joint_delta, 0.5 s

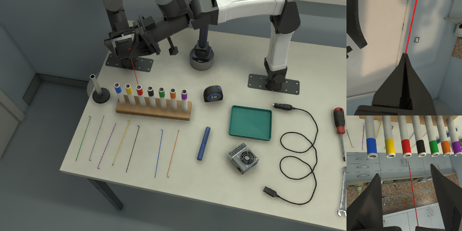R joints 28 -56 122 69 89 -2, 184 -230 204, 61 36 -70, -50 86 0, 75. L joints 69 8 82 18 98 2, 263 -176 310, 46 -83 -31, 88 48 0, 1. Camera 823 112 1031, -46 -15 -87, -22 97 -5

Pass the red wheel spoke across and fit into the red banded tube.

L496495524481492503499
